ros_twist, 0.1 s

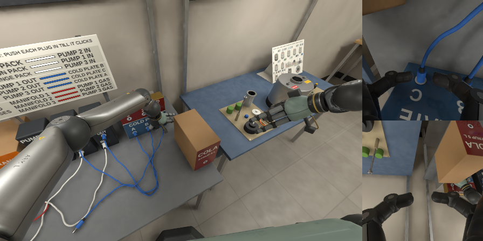R 491 -390 332, 54 38 -75, -58 82 0, 25, tips 0 -23 129, 23 101 131, 0 20 130, -23 98 133. L 705 33 63, 33 -10 -94, -33 92 -21, 27, tips 0 23 129, 23 -102 130, 0 -21 130, -23 -101 131. Base. Camera 133 -13 739, 66 -8 -75, -13 -99 0

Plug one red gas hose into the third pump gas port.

right_twist: {linear: {x: 0.000, y: 0.000, z: 0.000}, angular: {x: 0.00, y: 0.00, z: 0.00}}
right_gripper: {position: 0.025}
right_thumb: {thumb_x: 0.000, thumb_y: 0.000, thumb_z: 0.000}
right_index: {index_x: 0.000, index_y: 0.000, index_z: 0.000}
right_middle: {middle_x: 0.000, middle_y: 0.000, middle_z: 0.000}
right_ring: {ring_x: 0.000, ring_y: 0.000, ring_z: 0.000}
left_twist: {linear: {x: -0.020, y: 0.011, z: 0.069}, angular: {x: 0.00, y: 0.00, z: 0.00}}
left_gripper: {position: 0.025}
left_thumb: {thumb_x: 0.000, thumb_y: 0.000, thumb_z: 0.000}
left_index: {index_x: 0.000, index_y: 0.000, index_z: 0.000}
left_middle: {middle_x: 0.000, middle_y: 0.000, middle_z: 0.000}
left_ring: {ring_x: 0.000, ring_y: 0.000, ring_z: 0.000}
cmd_vel: {linear: {x: 0.000, y: 0.000}, angular: {z: 0.00}}
